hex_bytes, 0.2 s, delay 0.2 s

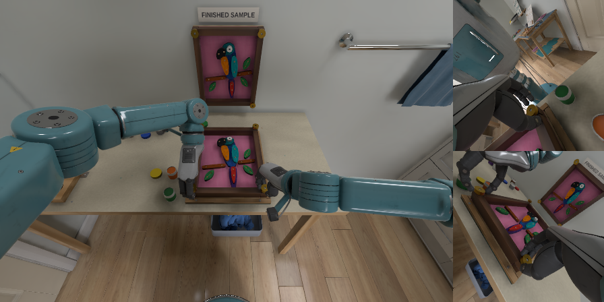R 114 494 283, -4 100 8, -34 -9 94, 15, tips 11 33 123, 24 60 125, 7 67 126. L -107 491 289, 0 100 -9, -1 9 100, 34, tips 15 -23 124, 24 -71 125, 7 -71 125. Base. Head 0 49. Camera 554, 0 75 66, 100 0 0

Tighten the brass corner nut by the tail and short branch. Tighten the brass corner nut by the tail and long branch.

80080A7F97FC80E814FED80C7FA7FD8028178017FD7F27F88008008008008008009D1800800800800800800800800800800800800800800
